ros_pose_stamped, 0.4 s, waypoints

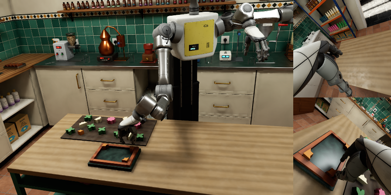R 512 -635 912, 0 0 -100, -48 -88 0, 19, tips 14 25 134, 16 74 136, 6 47 77, -11 44 69. L 565 47 1262, 0 0 -100, -100 0 0, 104, tips 9 10 133, 25 -112 135, 6 -113 135, -11 -113 131. Base. Camera 1588 -875 1631, -87 29 -40, 34 94 -7
right_pose: {position: {x: 0.5115, y: -0.6345, z: 0.9123}, orientation: {x: -0.969, y: 0.249, z: -0.002, w: 0.000}}
right_gripper: {position: 0.0191}
right_thumb: {thumb_x: 0.0144, thumb_y: 0.0251, thumb_z: 0.1340}
right_index: {index_x: 0.0164, index_y: 0.0736, index_z: 0.1355}
right_middle: {middle_x: 0.0065, middle_y: 0.0474, middle_z: 0.0766}
right_ring: {ring_x: -0.0107, ring_y: 0.0444, ring_z: 0.0689}
left_pose: {position: {x: 0.5654, y: 0.0467, z: 1.2622}, orientation: {x: 0.707, y: -0.707, z: -0.002, w: 0.001}}
left_gripper: {position: 0.1037}
left_thumb: {thumb_x: 0.0088, thumb_y: 0.0099, thumb_z: 0.1331}
left_index: {index_x: 0.0249, index_y: -0.1124, index_z: 0.1349}
left_middle: {middle_x: 0.0065, middle_y: -0.1126, middle_z: 0.1353}
left_ring: {ring_x: -0.0113, ring_y: -0.1132, ring_z: 0.1313}
base: {forward: 0.0000, left: 0.0000, turn_left: 0.000}

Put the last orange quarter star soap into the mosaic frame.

right_pose: {position: {x: 0.4489, y: -0.6784, z: 0.9192}, orientation: {x: -1.000, y: -0.010, z: 0.001, w: 0.002}}
right_gripper: {position: 0.0166}
right_thumb: {thumb_x: 0.0143, thumb_y: 0.0277, thumb_z: 0.1340}
right_index: {index_x: 0.0161, index_y: 0.0733, index_z: 0.1354}
right_middle: {middle_x: 0.0064, middle_y: 0.0475, middle_z: 0.0795}
right_ring: {ring_x: -0.0108, ring_y: 0.0431, ring_z: 0.0708}
left_pose: {position: {x: 0.5645, y: 0.0463, z: 1.2627}, orientation: {x: 0.707, y: -0.707, z: -0.001, w: 0.000}}
